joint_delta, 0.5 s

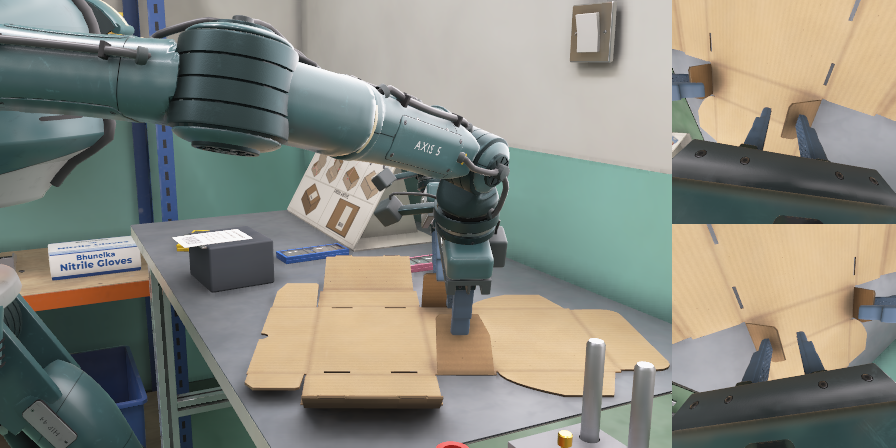R joints 86 17 -104 65 109 -58 43, 563 -21 66, 2 38 -93, 2 93 38, 36. L joints 83 31 -99 67 108 -65 28, 567 141 64, -1 -37 -93, 3 93 -37, 36. Torso joints 340. Base. Camera 429 -825 358, -1 97 -22, 100 1 -1

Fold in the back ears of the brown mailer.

R449474519456501535467500 L452478518472507539474500 T501 B500500500
